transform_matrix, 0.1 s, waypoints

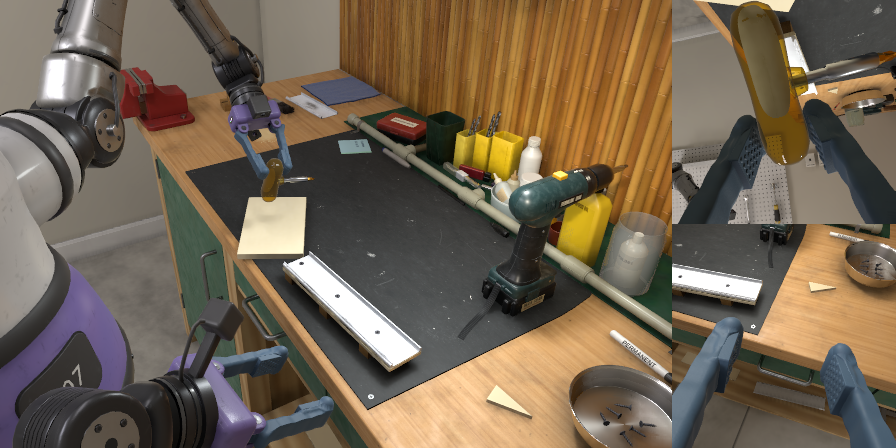R 430 10 1071, 44 77 -47, 81 -57 -17, 56. L 223 518 1017, 53 -58 -62, 70 71 -7, 28. Camera 571 -353 1513, -22 81 -55, 97 26 0
right matrix: 0.391 0.807 0.442 0.430 0.302 -0.566 0.767 0.010 0.870 -0.166 -0.465 1.071; gripper: 0.056
left matrix: -0.479 0.703 0.526 0.223 0.399 0.708 -0.582 0.518 -0.782 -0.069 -0.620 1.017; gripper: 0.028

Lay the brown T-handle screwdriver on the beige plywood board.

right matrix: 0.391 0.808 0.442 0.430 0.302 -0.566 0.767 0.009 0.870 -0.166 -0.465 1.071
left matrix: -0.164 0.849 0.502 0.212 0.752 0.437 -0.493 0.532 -0.638 0.296 -0.710 1.018; gripper: 0.000
